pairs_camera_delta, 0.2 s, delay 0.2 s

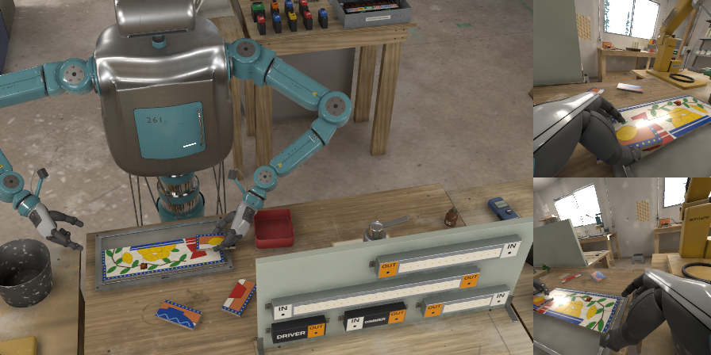R -508 157 1749, 76 37 53, 19 66 -73, 49, tips 14 3 124, 15 91 126, 6 43 74. L -140 177 1824, -71 57 40, -11 -66 74, 32, tips 15 -13 124, 16 -77 125, 6 -43 70. Base. Camera 1381, -1 -75 -67

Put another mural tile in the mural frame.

R: position x=+0 y=+0 z=+0 grip=-1 thumb thumb_x=+0 thumb_y=+0 thumb_z=+0 index index_x=+0 index_y=+0 index_z=+0 middle middle_x=+0 middle_y=+0 middle_z=+0 | L: position x=-13 y=-13 z=-9 rotation rx=+0.5 ry=+0.0 rz=-0.1 grip=-15 thumb thumb_x=+2 thumb_y=-22 thumb_z=-4 index index_x=+2 index_y=+23 index_z=-5 middle middle_x=+0 middle_y=+0 middle_z=-4 | base forward=+0 left=+0 turn_left=+0.0
